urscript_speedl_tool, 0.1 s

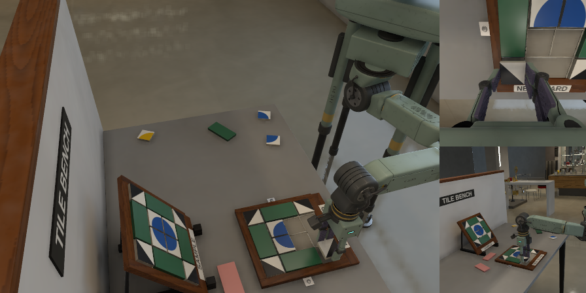R 289 829 508, 0 100 0, -25 0 97, 47. Base. Camera 885, 0 69 73, 100 0 0

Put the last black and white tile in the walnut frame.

speedl(in_tool([0.008, 0.001, 0.048, 0.00, 0.00, 0.00]), a=5)
rq_move(167)
set_base([0.000, 0.000, 0.00])
